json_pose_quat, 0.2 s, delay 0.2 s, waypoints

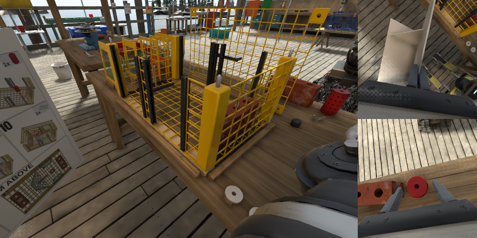R 122 -880 818, 0 -50 -86, -100 0 0, 77. L 362 128 1028, 19 -29 -94, -83 -56 0, 3. Base. Head -40 36. Camera 107 -56 1084, 62 -52 -59, -64 -77 0
{"right": {"position": [0.122, -0.880, 0.818], "rotation": [0.183, 0.681, -0.685, 0.185], "gripper": 0.077}, "left": {"position": [0.362, 0.128, 1.028], "rotation": [0.083, 0.869, -0.463, 0.151], "gripper": 0.003}, "base": [0.000, 0.000, 0.000], "head": [-0.698, 0.628]}

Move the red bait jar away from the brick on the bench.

{"right": {"position": [0.123, -0.886, 0.798], "rotation": [0.183, 0.679, -0.687, 0.184]}, "left": {"rotation": [0.083, 0.871, -0.460, 0.153], "gripper": 0.000}, "base": [0.001, 0.000, 0.000], "head": [-0.690, 0.625]}
